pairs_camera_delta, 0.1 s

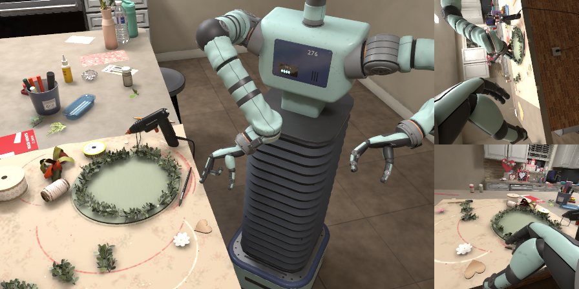R -4 101 1074, -23 97 -2, -94 -22 28, 46, tips 13 -2 104, 13 77 107, 5 36 62. L 356 66 946, -37 92 -15, 92 35 -15, 56, tips 12 -5 105, 18 -73 105, 4 -73 105. Camera 823, 1 -80 -60

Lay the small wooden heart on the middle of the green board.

R: position x=+0 y=+12 z=+9 rotation rx=+0.1 ry=-0.1 rz=+0.2 grip=-1 thumb thumb_x=+0 thumb_y=+0 thumb_z=+0 index index_x=+0 index_y=+3 index_z=-1 middle middle_x=+0 middle_y=+0 middle_z=-1 | L: position x=+0 y=+11 z=+9 grip=+1 thumb thumb_x=+0 thumb_y=+0 thumb_z=+0 index index_x=+0 index_y=+0 index_z=+0 middle middle_x=+0 middle_y=+0 middle_z=+0
